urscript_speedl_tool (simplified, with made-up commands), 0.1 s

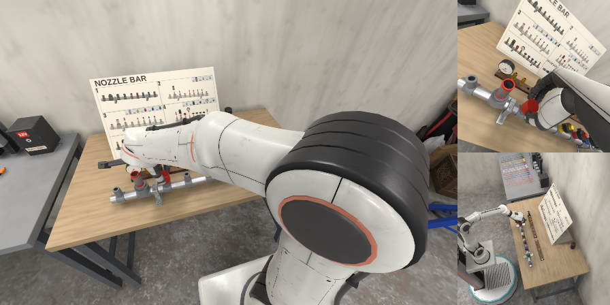R -248 556 453, 0 100 0, -20 0 98, 32, tips 22 39 177, 34 92 178, 9 92 178, -14 57 89, -30 56 80. Base. Camera 680, 0 70 72, 100 0 0

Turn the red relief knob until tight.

speedl(in_tool([0.000, 0.000, 0.000, 0.01, 0.01, 1.63]), a=5)
rq_move(222)
set_thumb([0.001, 0.028, -0.012])
set_index([-0.005, -0.011, 0.000])
set_middle([0.005, -0.018, -0.005])
set_ring([0.000, 0.012, -0.011])
set_little([0.000, 0.000, 0.000])
set_base([0.000, 0.000, 0.00])
